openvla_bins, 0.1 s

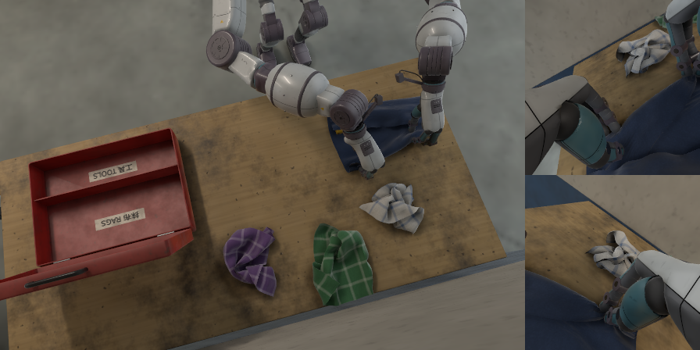R 331 -31 1250, 11 28 95, 43 85 -30, 0, tips 20 50 154, 36 61 155, 5 62 155. L 499 -134 1275, -3 37 93, -31 -89 34, 20, tips 22 -36 154, 30 -74 155, 6 -78 155. Base. Camera 2020, -4 -29 -96

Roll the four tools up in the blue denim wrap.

128 128 128 128 128 128 0 128 128 128 128 129 129 128 128 128 128 129 128 128 128 128 18 128 128 128 128 128 128 128 130 128 128 128 128
